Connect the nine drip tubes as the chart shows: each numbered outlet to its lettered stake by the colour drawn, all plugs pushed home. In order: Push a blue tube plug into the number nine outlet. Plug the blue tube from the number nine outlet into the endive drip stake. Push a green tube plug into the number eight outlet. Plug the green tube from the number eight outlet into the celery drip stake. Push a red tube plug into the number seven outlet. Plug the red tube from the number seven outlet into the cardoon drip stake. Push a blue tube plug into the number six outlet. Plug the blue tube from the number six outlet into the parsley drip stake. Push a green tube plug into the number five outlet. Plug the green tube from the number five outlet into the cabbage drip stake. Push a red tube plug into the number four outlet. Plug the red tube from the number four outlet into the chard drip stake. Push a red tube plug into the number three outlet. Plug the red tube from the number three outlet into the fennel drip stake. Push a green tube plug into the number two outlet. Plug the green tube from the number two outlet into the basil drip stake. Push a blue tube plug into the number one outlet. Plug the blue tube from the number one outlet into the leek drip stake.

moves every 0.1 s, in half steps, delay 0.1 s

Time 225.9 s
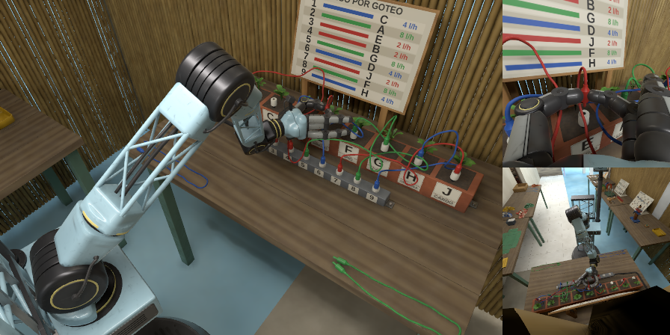C546 R551697501590500545545500410006t500483657i530606672m500512660r470595676e478601405

R501520498500492500500
R495514504500490500500
R491506509500490500500
R486502513500488500500
R486500513500488500500
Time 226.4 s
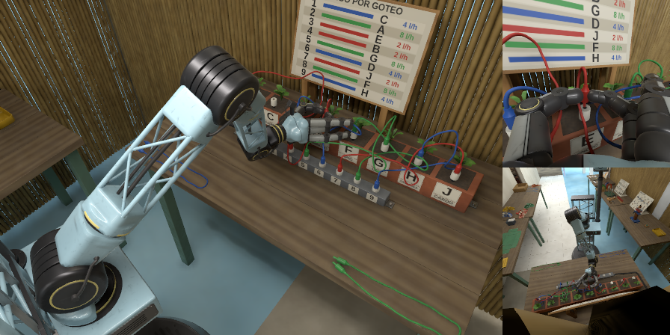C546 R550700502586501551551500414006t500483657i530606672m500512660r470595676e480603404

R486502513501488498500
R488504514501490498500
R491498509
R496488503
R502486496502504501500
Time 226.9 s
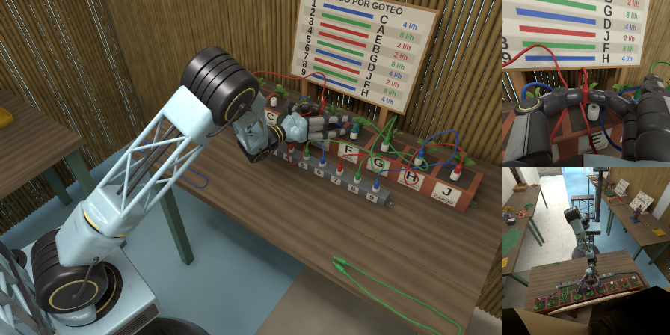C546 R548699505582501557557499418006t500483657i530606672m500512660r470595676e480602403

R506490492502510501500
R506494492500512500500
R506496492501512498500
R506498492501512498500
R508500493500512500500
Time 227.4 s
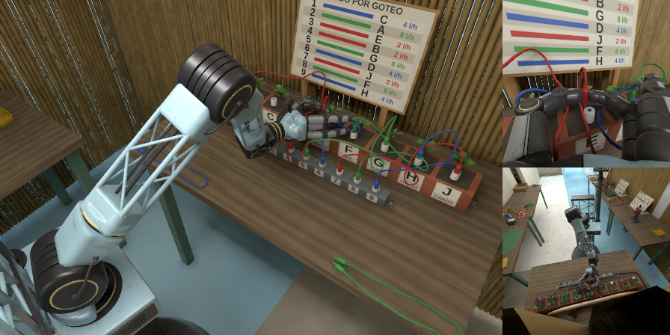C546 R549698503587500550550500413006t500483657i530606672m500512660r470595676e479602405

R505498494500510500500
R505498494500508500500
hold
hold
hold
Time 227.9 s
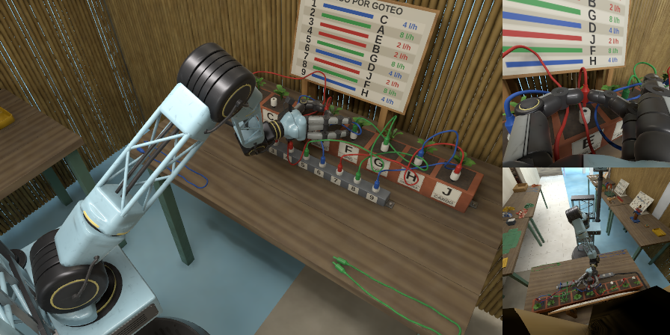C546 R551698502589500545545500411006t500483657i530606672m500512660r470595676e478602406

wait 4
R498502499
R497506501
R495508502500502500500
R496510503
R498510499
R502506496
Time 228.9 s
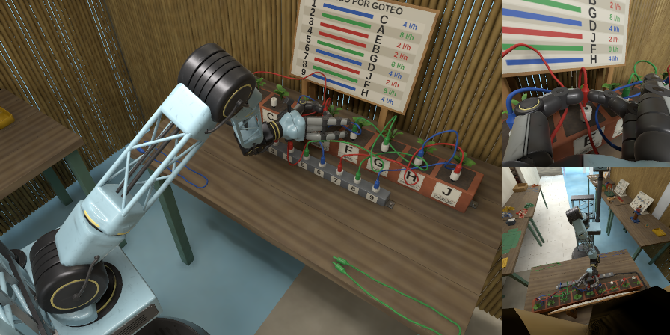C546 R550699502590501544544500410006t500483657i530606672m500512660r470595676e479603407

R505504496
R505502496
R505504496
R502506496
R500508500
